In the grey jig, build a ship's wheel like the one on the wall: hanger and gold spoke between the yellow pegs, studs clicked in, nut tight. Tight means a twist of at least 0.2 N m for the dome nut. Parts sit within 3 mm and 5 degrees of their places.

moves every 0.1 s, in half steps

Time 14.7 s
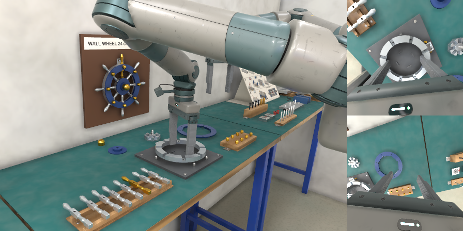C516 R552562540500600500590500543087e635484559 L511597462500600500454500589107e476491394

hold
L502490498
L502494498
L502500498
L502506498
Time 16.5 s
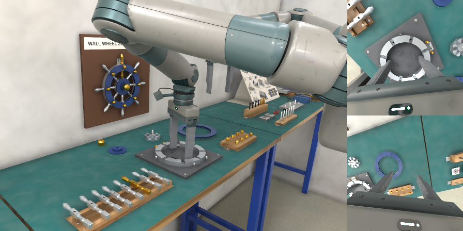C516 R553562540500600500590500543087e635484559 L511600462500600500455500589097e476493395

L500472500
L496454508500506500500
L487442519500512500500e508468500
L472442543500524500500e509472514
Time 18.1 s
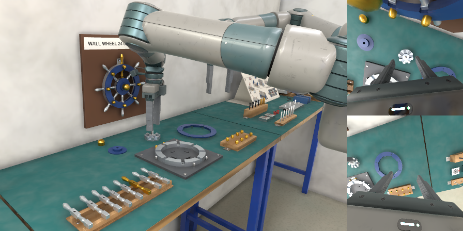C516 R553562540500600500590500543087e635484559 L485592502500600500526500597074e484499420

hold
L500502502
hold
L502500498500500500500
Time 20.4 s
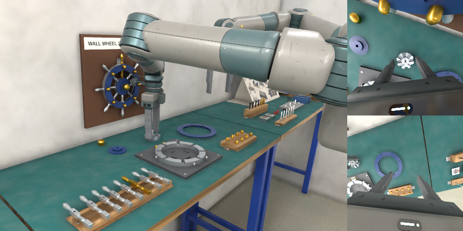C516 R553562540500600500590500543087e635484559 L484600503500600500527500596074e484505422

L502520498
hold
L500502498
L500500498500502500460
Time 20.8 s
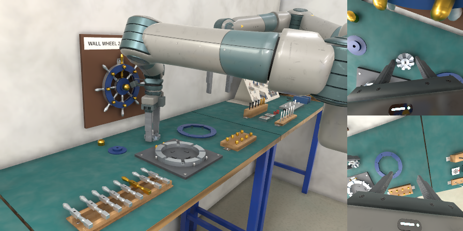C516 R553562540500600500590500543087e635484559 L484603503500600500527500596074e484507422

L500498498500502500460
L502498498500500500460
L502498498500500500490
L502498498500500500490
L502498498500500500490
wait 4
L500484498
L502472494e502482500
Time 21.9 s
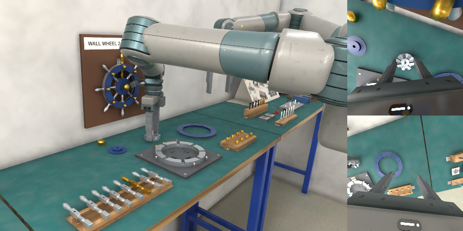C516 R553562540500600500590500543087e635484559 L484603503500600500527500596060e484507422

L511454480500506500500
L526446461500512500500
L541450436500518500500
L554460416500524500500
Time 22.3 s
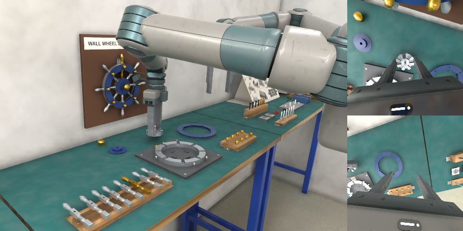C516 R553562540500600500590500543087e635484559 L487595498499600500532500595060e482500417

L565476399500530498500e475468425
L573486387500534498500
L580494380498536498500
L582500378498536498500
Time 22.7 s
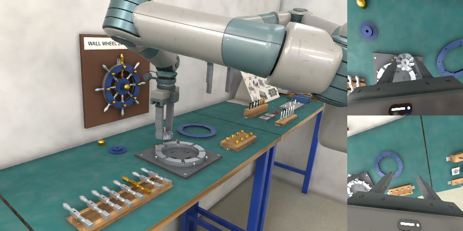C516 R553562540500600500590500543087e635484559 L498593481500600501548500588060e478495403

L577508383498534500500e483494431
L571516395498530500500e487500443
L554522422498524498500e492510466
L534526450e495516484
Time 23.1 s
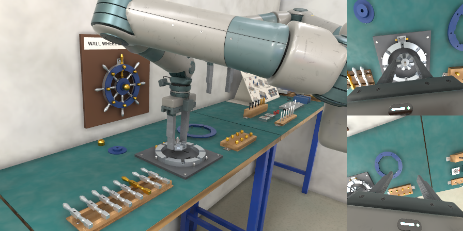C516 R553562540500600500590500543087e635484559 L508594466499600500561500579060e475495393

hold
L506510490500502500500
L504502496
hold
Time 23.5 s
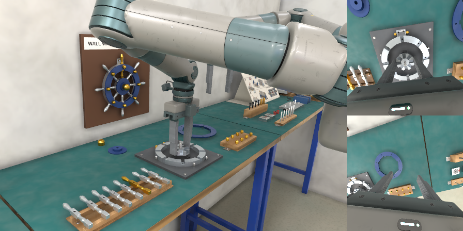C516 R552562540500600500590500543087e635484559 L511598461500600500565500576060e475496392

hold
hold
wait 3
L500500500
L500504502
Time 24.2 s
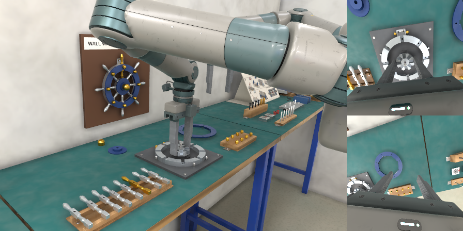C516 R552562540500600500590500543087e635484559 L511598461500600500565500576060e475496392

L500506502
L502508500
L502506498
L502506498
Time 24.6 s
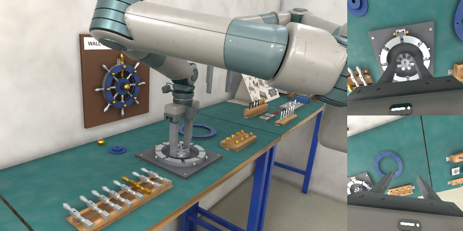C516 R552562540500600500590500543087e635484559 L511599462500600500565500576060e475497393

hold
L500502498
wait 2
L500500498500500500510
L500496498500500500508
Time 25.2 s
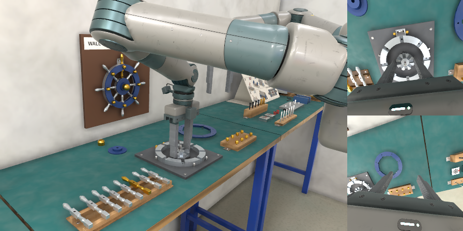C516 R553562540500600500590500543087e635484559 L511600462500600500565500576060e475497393

L500486498
L502472500
L502452498
L498440490
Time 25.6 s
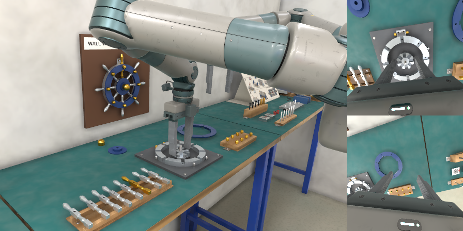C516 R552562540500600500590500543087e635484559 L511597462500600500565500576068e475496392

L487442467
L475452443500500500460e497474430
L462466416500500500460e495484400
L455476398500500500463e496496380
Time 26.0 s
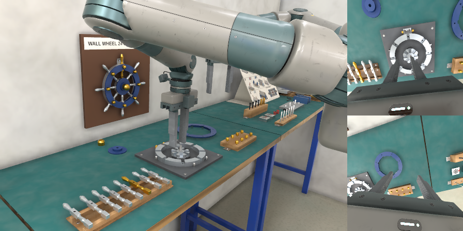C516 R553562540500600500590500543087e635484559 L507589455500600500565500576027e474491382

L449486384e500506368
L446492375
L444496369
L442498367
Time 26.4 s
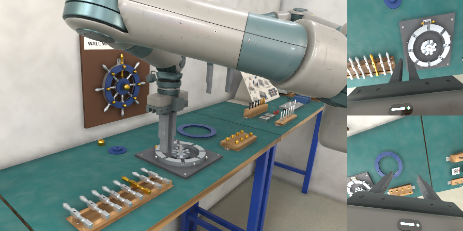C516 R552562540500600500590500543087e635484559 L498587435500600501565499576017e475493358

L440504365
L442510367498502500500
L446524375
L453538392
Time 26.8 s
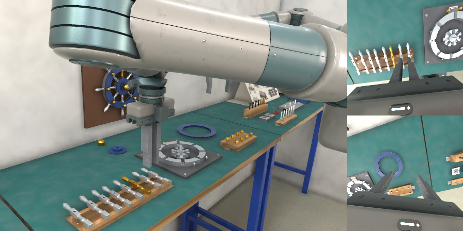C516 R552562540500600500590500543087e635484559 L488588414500600501565499576017e480500332

L467544424
L482540455
L493526480
L498512494
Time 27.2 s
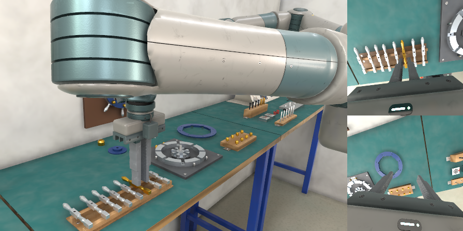C516 R552562540500600500590500543087e635484559 L483595405501600500566500576017e484506322

hold
hold
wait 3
L504498502
hold
